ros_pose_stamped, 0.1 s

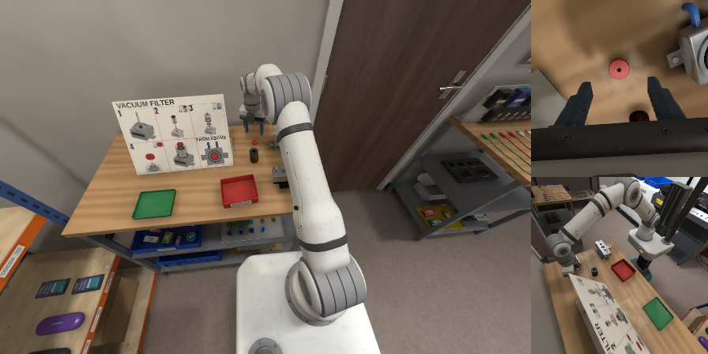R 723 133 80, -1 -1 -100, -33 -94 1, 64. Camera -2 144 657, 61 -5 -79, -9 -100 0
pose: {position: {x: 0.7233, y: 0.1331, z: 0.0799}, orientation: {x: 0.985, y: -0.170, z: -0.004, w: 0.006}}
gripper: {position: 0.0639}

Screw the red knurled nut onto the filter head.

pose: {position: {x: 0.7230, y: 0.1325, z: 0.0640}, orientation: {x: 0.986, y: -0.168, z: -0.004, w: 0.002}}
